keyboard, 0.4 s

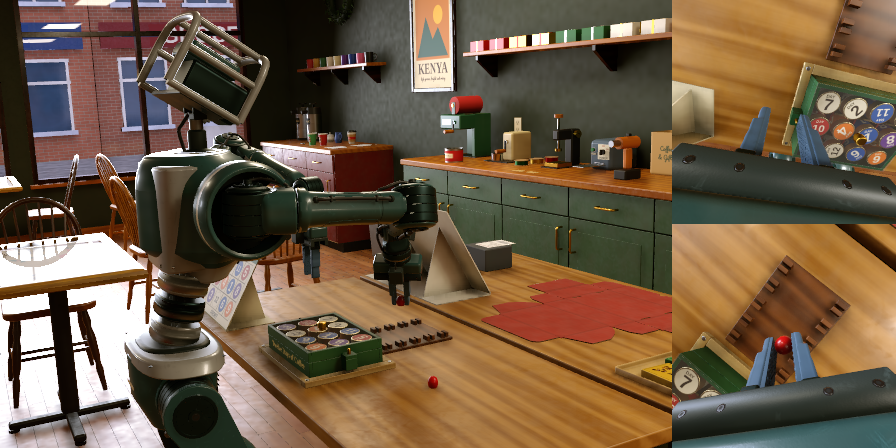R 134 510 1776, 7 92 38, 98 1 -21, 20. L -81 453 1862, -1 100 -1, 44 -1 -90, 34. Base. Camera 621, -1 18 98, 100 4 0

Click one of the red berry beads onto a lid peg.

R> a89 r3 w3 q16 x19 L> a11 f2 w80
